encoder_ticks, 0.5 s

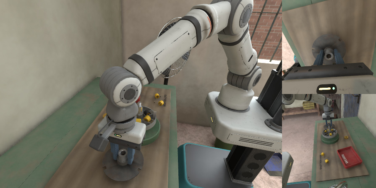R joints -47 46 71 0 62 -38, 510 486 56, 0 1 -100, 100 -8 0, 34. Torso joints 397. Camera 416 734 413, 17 -85 -50, -98 -22 3
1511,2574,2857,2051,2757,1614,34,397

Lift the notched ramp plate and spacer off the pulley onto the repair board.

1512,2594,2873,2053,2721,1613,46,397
